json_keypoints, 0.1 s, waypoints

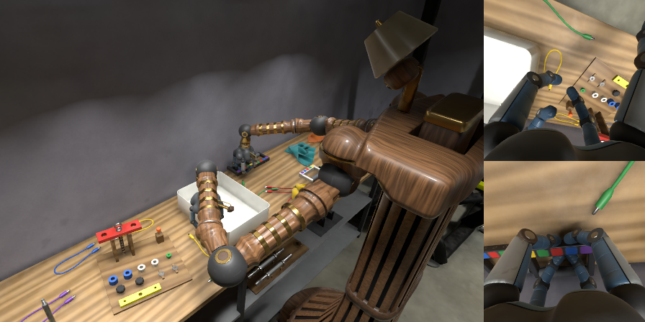R 859 -127 33, 4 -6 -100, 79 61 0, 22, tips 0 -22 175, 21 -8 174, -3 19 175, -18 8 174. L 493 458 198, 0 0 -100, -89 45 0, 162, tips 0 147 155, 20 0 178, 0 -34 132, -20 0 179. Base. Camera -285 1081 1170, 58 -61 -54, -70 -72 5
{"right": {"points": [854.1, -120.4, 152.8, 842.8, -140.0, 33.1, 876.1, -114.2, 33.2], "thumb": [0.0, -22.4, 175.3], "index": [20.5, -8.3, 174.3], "middle": [-3.1, 19.2, 174.6], "ring": [-18.2, 8.0, 173.5]}, "left": {"points": [492.9, 457.6, 317.7, 411.3, 498.5, 198.0, 574.0, 416.9, 197.5], "thumb": [0.0, 147.4, 155.3], "index": [19.7, -0.3, 178.5], "middle": [0.1, -34.2, 132.3], "ring": [-20.2, -0.2, 179.3]}, "base": [0.0, 0.0, 0.000]}

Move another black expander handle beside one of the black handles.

{"right": {"points": [856.3, -120.1, 141.4, 851.8, -135.1, 21.7, 872.5, -119.0, 21.8], "thumb": [-2.0, 3.0, 158.3], "index": [-11.9, 18.8, 149.1], "middle": [17.9, -11.9, 151.4], "ring": [8.3, -20.3, 152.8]}, "left": {"points": [492.5, 456.6, 318.1, 411.3, 497.9, 198.3, 573.7, 415.9, 198.0], "thumb": [0.0, 148.3, 154.4], "index": [19.6, -0.4, 178.5], "middle": [0.1, -34.3, 132.2], "ring": [-20.7, -0.1, 178.4]}, "base": [0.4, -0.7, 0.001]}
